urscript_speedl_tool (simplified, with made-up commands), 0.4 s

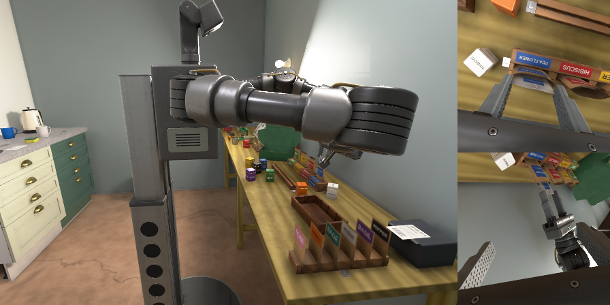R 405 234 825, 37 41 84, -82 -29 50, 110. L 440 324 1040, -18 98 1, -11 -3 99, 56. Base. Camera 483, 0 28 96, 100 1 0

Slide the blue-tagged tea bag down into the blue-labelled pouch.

right: speedl(in_tool([0.000, 0.000, 0.000, 0.00, 0.00, 0.00]), a=5)
right: rq_move(0)
left: speedl(in_tool([-0.008, -0.001, 0.042, -0.01, -0.01, 0.00]), a=5)
left: rq_move(98)
set_base([0.000, 0.000, 0.000])
